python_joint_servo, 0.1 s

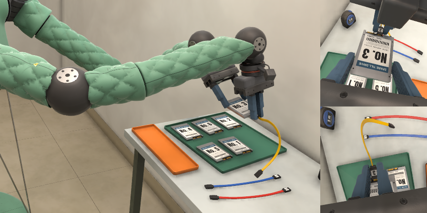R joints 83 10 -66 56 -123 94 -99, 1064 -21 185, 28 -6 -96, -65 -75 -14, 13. L joints 54 17 -32 91 -140 75 -4, 994 42 190, 66 -42 -62, -63 -77 -14, 69. Torso joints 584. Camera 1023 -1119 671, -20 88 -42, 96 26 10
right.servo_j([1.446, 0.181, -1.145, 0.980, -2.145, 1.642, -1.720])
right.gripper.move(0.013)
left.servo_j([0.940, 0.292, -0.566, 1.591, -2.450, 1.314, -0.068])
left.gripper.move(0.069)
torso.move(0.584)

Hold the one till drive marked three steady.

right.servo_j([1.444, 0.179, -1.142, 0.988, -2.133, 1.652, -1.719])
right.gripper.move(0.000)
left.servo_j([0.938, 0.287, -0.567, 1.585, -2.463, 1.297, -0.064])
left.gripper.move(0.059)
